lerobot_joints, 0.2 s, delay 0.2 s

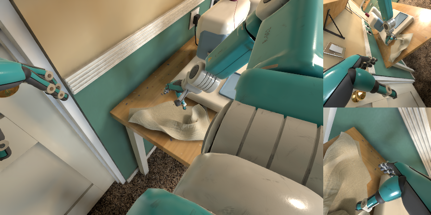R joints -8 107 -46 110 -13 -18 127, 245 -374 847, -1 1 -100, 97 -26 -1, 63, tips 10 -13 79, 14 74 79, 3 75 80, -8 75 77, -19 72 65. L joints 92 13 -53 115 87 -91 26, 247 -67 1109, 0 0 -100, -26 97 0, 63, tips 10 8 81, 14 -69 82, 3 -70 83, -8 -70 80, -19 -69 68. Torso joints 373. Head -55 52. Camera 81 -64 1256, 35 -50 -79, -82 -57 0
{"right_j1.pos": -8.4, "right_j2.pos": 106.8, "right_j3.pos": -46.3, "right_j4.pos": 110.3, "right_j5.pos": -12.5, "right_j6.pos": -18.2, "right_j7.pos": 126.6, "right_grip.pos": 100, "right_thumb_x.pos": 9.8, "right_thumb_y.pos": -13.0, "right_thumb_z.pos": 78.8, "right_index_x.pos": 14.2, "right_index_y.pos": 74.5, "right_index_z.pos": 78.8, "right_middle_x.pos": 3.1, "right_middle_y.pos": 74.8, "right_middle_z.pos": 80.3, "right_ring_x.pos": -8.2, "right_ring_y.pos": 75.4, "right_ring_z.pos": 77.1, "right_little_x.pos": -18.5, "right_little_y.pos": 72.1, "right_little_z.pos": 65.3, "left_j1.pos": 92.5, "left_j2.pos": 12.6, "left_j3.pos": -53.2, "left_j4.pos": 115.1, "left_j5.pos": 87.0, "left_j6.pos": -90.7, "left_j7.pos": 25.8, "left_grip.pos": 100, "left_thumb_x.pos": 9.9, "left_thumb_y.pos": 7.6, "left_thumb_z.pos": 81.3, "left_index_x.pos": 13.9, "left_index_y.pos": -69.4, "left_index_z.pos": 82.1, "left_middle_x.pos": 2.6, "left_middle_y.pos": -69.7, "left_middle_z.pos": 82.7, "left_ring_x.pos": -8.3, "left_ring_y.pos": -70.2, "left_ring_z.pos": 80.2, "left_little_x.pos": -18.6, "left_little_y.pos": -68.7, "left_little_z.pos": 67.6, "t1.pos": 373.2, "pan.pos": -55.0, "tilt.pos": 52.0}

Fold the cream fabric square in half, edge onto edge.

{"right_j1.pos": 11.9, "right_j2.pos": 102.7, "right_j3.pos": -64.0, "right_j4.pos": 108.4, "right_j5.pos": -11.4, "right_j6.pos": -13.9, "right_j7.pos": 115.5, "right_grip.pos": 89, "right_thumb_x.pos": 9.8, "right_thumb_y.pos": 0.0, "right_thumb_z.pos": 81.8, "right_index_x.pos": 14.2, "right_index_y.pos": 65.5, "right_index_z.pos": 82.8, "right_middle_x.pos": 3.0, "right_middle_y.pos": 61.8, "right_middle_z.pos": 82.4, "right_ring_x.pos": -8.2, "right_ring_y.pos": 64.4, "right_ring_z.pos": 80.1, "right_little_x.pos": -18.5, "right_little_y.pos": 65.1, "right_little_z.pos": 69.3, "left_j1.pos": 92.4, "left_j2.pos": 12.6, "left_j3.pos": -53.2, "left_j4.pos": 115.1, "left_j5.pos": 87.0, "left_j6.pos": -90.6, "left_j7.pos": 25.8, "left_grip.pos": 100, "left_thumb_x.pos": 9.9, "left_thumb_y.pos": 7.6, "left_thumb_z.pos": 81.3, "left_index_x.pos": 13.9, "left_index_y.pos": -69.4, "left_index_z.pos": 82.1, "left_middle_x.pos": 2.6, "left_middle_y.pos": -69.7, "left_middle_z.pos": 82.7, "left_ring_x.pos": -8.3, "left_ring_y.pos": -70.2, "left_ring_z.pos": 80.2, "left_little_x.pos": -18.6, "left_little_y.pos": -68.7, "left_little_z.pos": 67.6, "t1.pos": 373.3, "pan.pos": -55.1, "tilt.pos": 51.9}
